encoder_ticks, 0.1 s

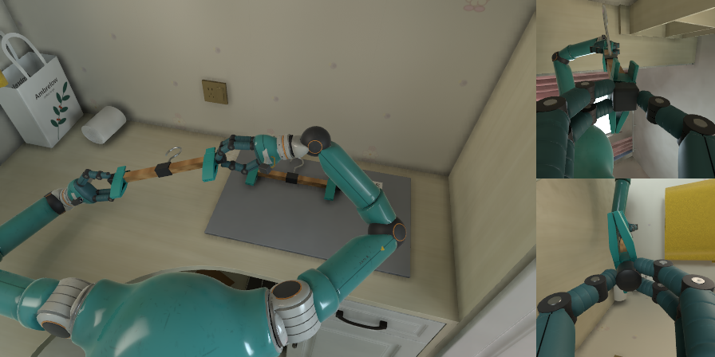R joints 92 71 -13 115 129 -61 -16, 440 -53 315, -1 96 -29, 8 29 95, 15, tips 0 -15 145, 12 16 146, -12 16 146. L joints 27 88 -4 103 25 76 -109, 440 271 213, 1 -88 48, 2 48 88, 21, tips 0 19 145, 12 -19 146, -12 -19 146. Torso joints 271. Base. Camera -222 -209 987, 67 5 -74, 6 -100 -1
3100,2858,1898,3357,3514,1350,1869,15,0,-15,145,12,16,146,-12,16,146,2360,3046,1999,3222,2337,2916,807,21,0,19,145,12,-19,146,-12,-19,146,271,0,0,2048

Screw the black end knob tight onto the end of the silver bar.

3128,2912,1837,3362,3564,1392,2168,0,0,2,137,12,3,141,-12,3,141,2362,3041,1998,3224,2340,2914,805,5,0,-7,132,12,1,138,-12,-2,141,271,0,0,2048
